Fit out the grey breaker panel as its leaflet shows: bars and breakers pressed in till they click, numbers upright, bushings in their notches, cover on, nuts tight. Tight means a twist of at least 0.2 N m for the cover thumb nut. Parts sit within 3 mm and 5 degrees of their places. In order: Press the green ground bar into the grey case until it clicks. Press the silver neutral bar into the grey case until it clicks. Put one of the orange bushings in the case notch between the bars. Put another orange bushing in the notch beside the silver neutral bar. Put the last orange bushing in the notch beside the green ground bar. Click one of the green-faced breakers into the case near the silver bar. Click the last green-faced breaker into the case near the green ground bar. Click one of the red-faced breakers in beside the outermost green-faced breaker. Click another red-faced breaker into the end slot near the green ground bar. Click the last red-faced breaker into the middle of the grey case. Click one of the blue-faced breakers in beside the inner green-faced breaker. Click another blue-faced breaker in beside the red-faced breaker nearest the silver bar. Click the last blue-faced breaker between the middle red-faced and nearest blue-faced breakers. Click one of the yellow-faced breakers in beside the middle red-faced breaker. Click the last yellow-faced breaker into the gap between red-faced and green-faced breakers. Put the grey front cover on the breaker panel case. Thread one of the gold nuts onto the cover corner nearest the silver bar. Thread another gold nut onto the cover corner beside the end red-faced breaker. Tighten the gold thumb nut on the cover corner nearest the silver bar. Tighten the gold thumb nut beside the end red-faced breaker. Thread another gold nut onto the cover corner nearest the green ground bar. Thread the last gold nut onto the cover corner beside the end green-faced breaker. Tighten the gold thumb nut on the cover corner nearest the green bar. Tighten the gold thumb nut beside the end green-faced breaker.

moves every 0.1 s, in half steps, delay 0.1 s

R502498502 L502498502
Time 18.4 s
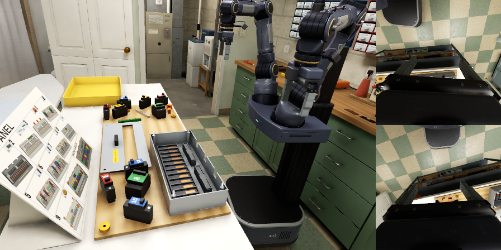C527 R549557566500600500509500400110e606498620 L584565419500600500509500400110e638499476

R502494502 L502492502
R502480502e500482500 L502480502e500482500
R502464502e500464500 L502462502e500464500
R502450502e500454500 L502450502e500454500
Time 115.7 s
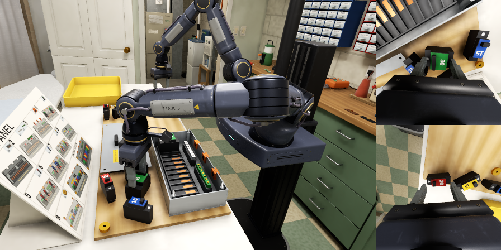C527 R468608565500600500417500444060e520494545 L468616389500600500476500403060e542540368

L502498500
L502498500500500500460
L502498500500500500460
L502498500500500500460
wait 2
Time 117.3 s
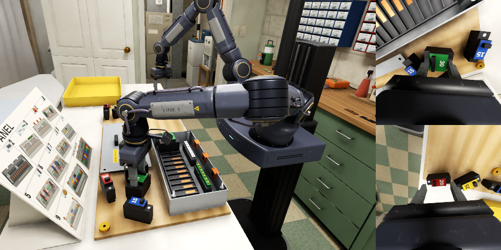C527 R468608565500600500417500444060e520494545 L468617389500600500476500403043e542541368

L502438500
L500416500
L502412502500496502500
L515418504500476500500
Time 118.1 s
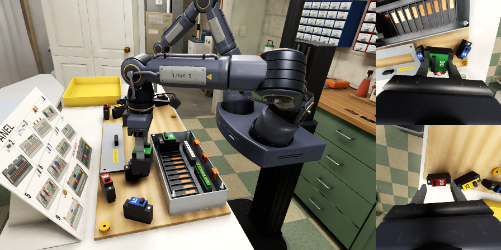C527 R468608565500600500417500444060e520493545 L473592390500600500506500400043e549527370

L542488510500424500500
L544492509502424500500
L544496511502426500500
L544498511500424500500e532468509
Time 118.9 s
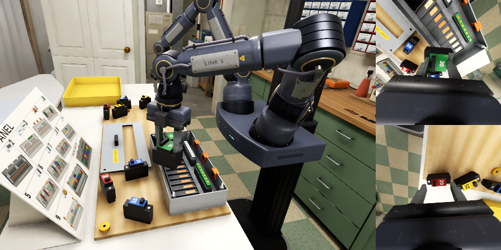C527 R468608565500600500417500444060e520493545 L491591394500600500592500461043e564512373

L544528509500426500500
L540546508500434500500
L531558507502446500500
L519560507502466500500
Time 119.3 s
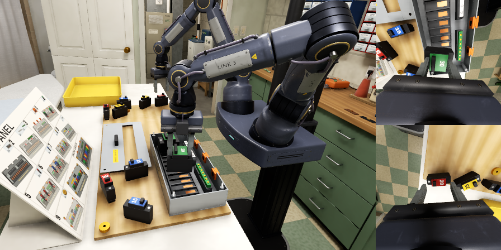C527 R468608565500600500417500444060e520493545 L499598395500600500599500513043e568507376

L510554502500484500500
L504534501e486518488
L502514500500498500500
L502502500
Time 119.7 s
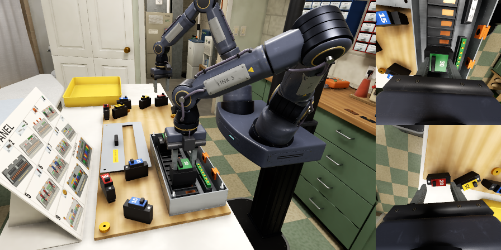C527 R468608565500600500417500444060e520493545 L502609396500600500596500528043e565510375

L502500500
hold
hold
hold
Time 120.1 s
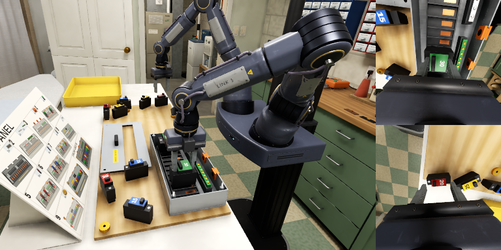C527 R468608565500600500417500444060e520493545 L502610396500600501596500529043e565511374

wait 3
R502516500 L504500499
R502534500500502500500 L504506499
R500540500 L504510499
R500534500500500500460 L502510502
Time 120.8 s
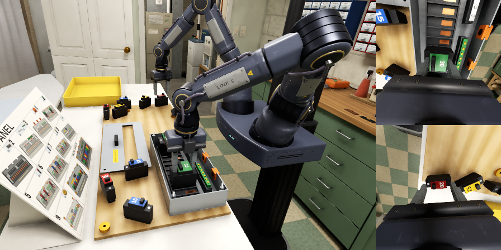C527 R468613565500600500416500445060e517495545 L502611396500600501596500529043e565511374

R502520500500500502460 L502514502
R504506501500500502460 L502518502
R504498501500500500460 L502518502500502500500
R500498500500500500490 L502524500
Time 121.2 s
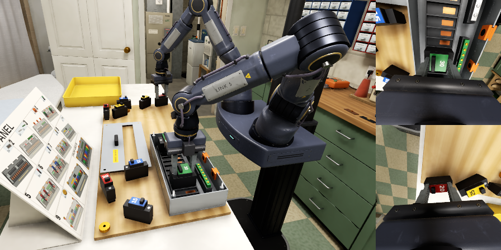C527 R469617565500600500417500445043e514497545 L502613396500600500596500529043e564512373

R500500498500500500490 L502526502
R500498498500500500490 L504522501
L504510501
L504496501
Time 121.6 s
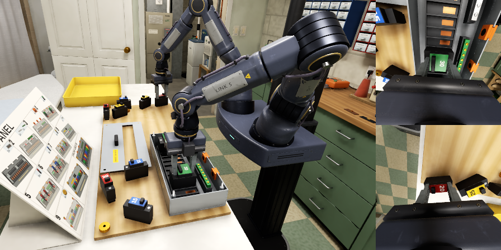C527 R468617565500600500417500445043e514497545 L502614396500600500596500529043e563512373

L504492501
hold
hold
L502492502
hold
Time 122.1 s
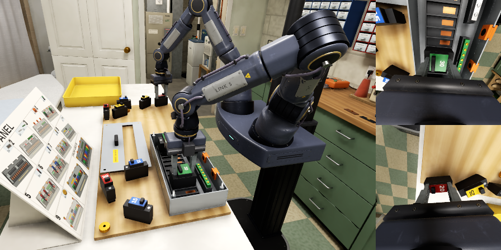C527 R468617564500600500417500445043e514497545 L502614396500600500596500529043e564511374

hold
L502496502500500500500
R502500502
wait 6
R502466498500498500500 L502498502500500500511
R503430493500496500500
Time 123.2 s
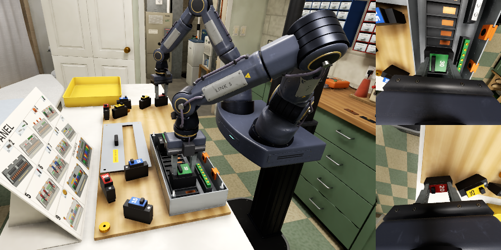C527 R468616564500600500417500445043e514497545 L502614396500600500596500529043e564511374

R505408481500488500500
R509410464500476500500
R513420439500462500500
R518434418500448500500
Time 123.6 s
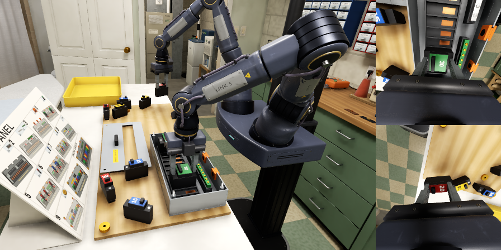C527 R469600560500600500422500437043e526490545 L502613396500600500596500529054e563511374

R521454400500436500500
R521472389500430500500 L502494500
R524486379500424498500 L502470500
R524492381500424498500 L506444499500502500500
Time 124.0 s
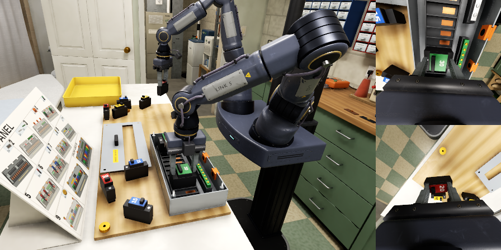C527 R473590537499600501463500407043e537486546 L502613396500600500596500529054e564511374

R525496377498422500500 L529436489500510500500
R525496377498422500500 L555444477500518500503
R526494379500422500500 L578458468500524500500
R524494379500422500500 L588466464500526500505e586458535
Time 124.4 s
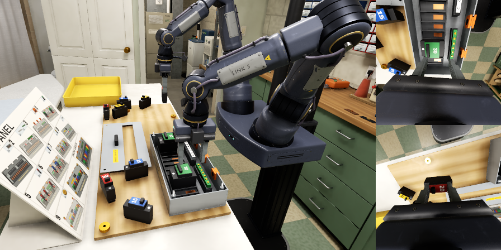C527 R477589514500600500512500401043e535486541 L507602393500600500598500522054e574503378

R523496377498420500500 L593472461500530500500
R523496377498420500500 L597476459500532500500
R524496379498422500500 L599476460500532498500
R523494377500422500500 L601476460500532498500
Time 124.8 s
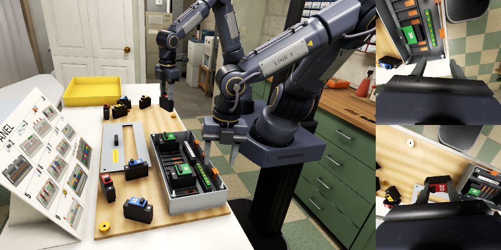C527 R482588485500600500570501429043e531487531 L529595383499600500600501498059e592493389

R524494379500424500500 L597478461500532500500
R524496381498424500500 L591478462500530500500
R524498383498424500500 L578480470500526498500
R523502387498426500500e478532426 L559486477500520498500
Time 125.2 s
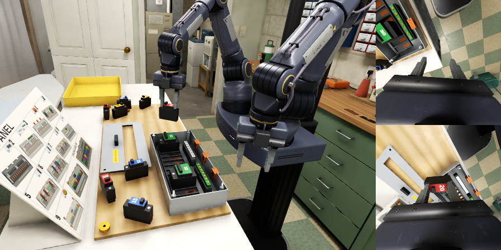C527 R486588458500600500598500479043e524491518 L548591375499600500597501477059e596484412

R520508396500434500500 L534492487500512500500
R518516410500442500500
R511530444498462500500
R506540475498482500500 L503498504
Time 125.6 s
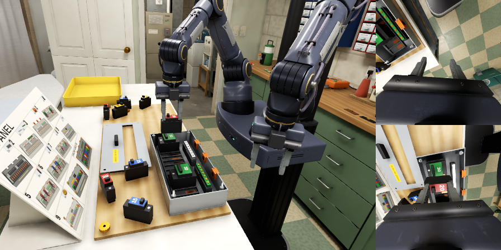C527 R490590437500600501597500524043e520498503 L554589372499600500595501470059e595482419

R501532496
R500514502
R500504502
hold
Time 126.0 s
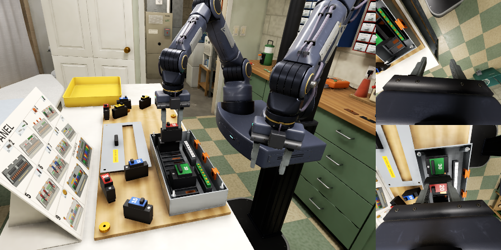C527 R490596435500600500596500528043e517501499 L554589372499600500595501470059e595482419

hold
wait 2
R501498504
R501498506
hold
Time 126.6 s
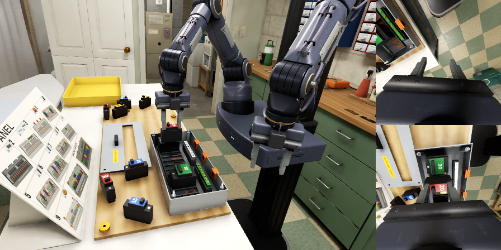C527 R490597435500600500596500528043e517501499 L554589372499600500595501470059e595482419

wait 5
R502500502500498500500
R502508500
R502524500
R500538500
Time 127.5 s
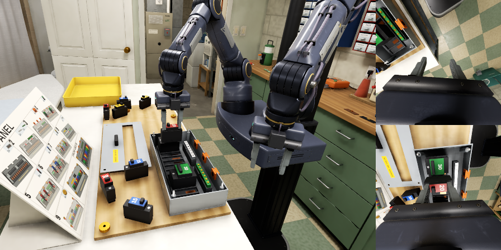C527 R490597435500600500596500529043e517501499 L554589372499600500595501470059e595482419

R501544504
R501544504
R501542506
R501538506498500500500
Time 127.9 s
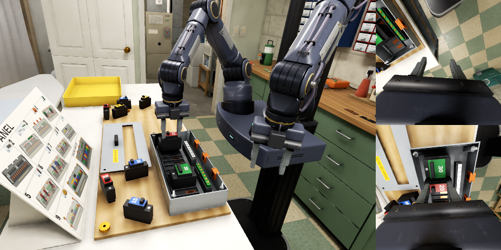C527 R490606435500600500596500529043e515505496 L554589372499600500595501470059e595482419

R503530504
R503524504
R501520504
R501522504
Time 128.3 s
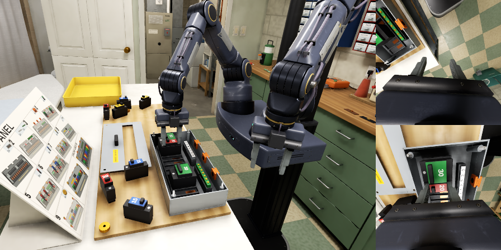C527 R490613435500600499596500529043e513507494 L554589372499600500595501470059e595482419

hold
hold
R501508504
R501494504
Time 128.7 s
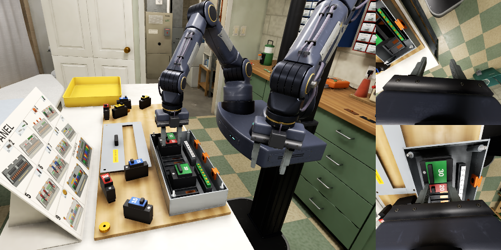C527 R490613435500600499596500529043e513507494 L555589372499600500595501470059e595482418

R501492504
R501490504
hold
hold
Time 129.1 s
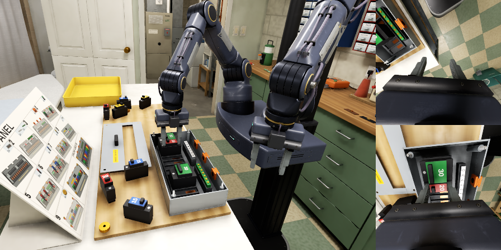C527 R490613435500600499596500529043e513507494 L554589372499600500595501470059e595483419

R503498504
hold
hold
hold
R500498502
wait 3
R502498502500500500511
hold
hold
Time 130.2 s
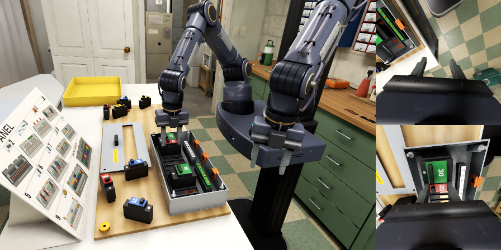C527 R490613435500600499596500529043e513507494 L554589372499600500595501470059e595482419

hold
hold
R501478506 L481500505500504500500
R500448510500502500500 L451504508500510500500
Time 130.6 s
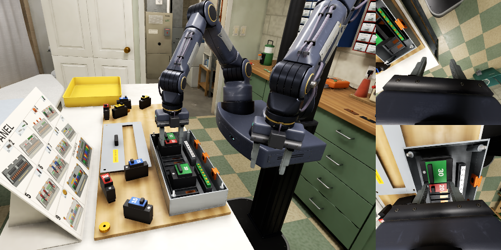C527 R490613435500600499596500529054e513507494 L554589372499600500595501470059e595482419

R501436534500514500500 L423508510500514500500
R502448566500532500500 L407510512500518500500
R503464595500544500500 L395510514498520500500
R502474605500550500503 L391510515498522500500
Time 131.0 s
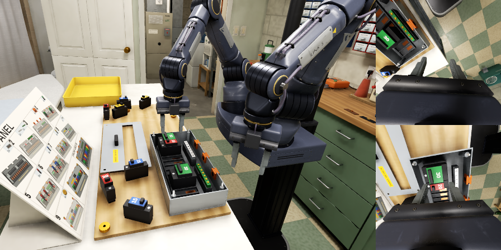C527 R490602442500600499598500518054e517500502 L540591374500600501592500461059e596487403

R503480613500554500500 L385512514500522500500
R504482617502556498504 L385512514500522500500
R502484619502556498500 L387512513500522502500e420568425
R502486619502556500503 L387510513498522502500e412566443
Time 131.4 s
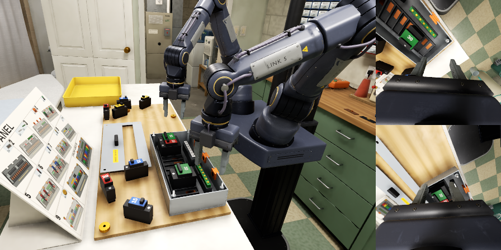C527 R491598465500600499598500479056e524491518 L516594376501600500585499447059e585500380

R504486619500556500500 L389512513498522502500e405564460
R504486617500556500500 L391512513498522500500e401560477
R504486619502558500500 L389512513500522500500e399560489
R502484619502558500500 L387510513500522502500e399560501
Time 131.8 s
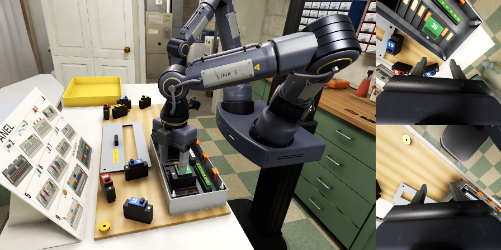C527 R492595490500600499581500441059e533486535 L491597379501600500575499433059e565514371

R502484617502556500500 L389512513500522502500e399560512
R504486617502556500500 L389512513498522502500e398562524
R504486615500554500500 L390516511498522502500
R504486615500554500500 L394520510498520502500
